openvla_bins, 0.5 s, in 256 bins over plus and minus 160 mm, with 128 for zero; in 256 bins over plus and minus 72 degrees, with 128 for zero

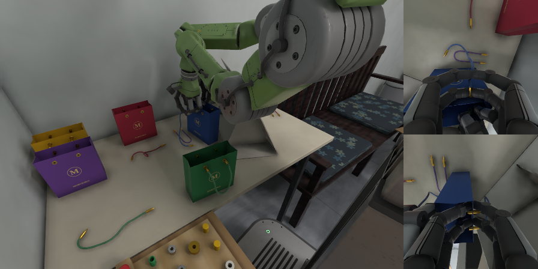R 1 -134 804, 22 90 37, 77 -40 51, 0, tips 18 -3 145, 18 9 147, -18 9 146, -18 -3 145. L -58 -93 773, -10 72 69, -64 -58 51, 0, tips 19 8 131, 18 -5 131, -18 -9 130, -18 9 130. Base. Camera 509, -2 -81 -59

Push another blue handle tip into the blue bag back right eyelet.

128 128 128 128 128 128 0 128 116 135 128 150 139 128 147 138 128 111 138 126 129 127 128 128 128 6 128 152 141 128 96 149 128 100 147 128 156 147 128 128 128
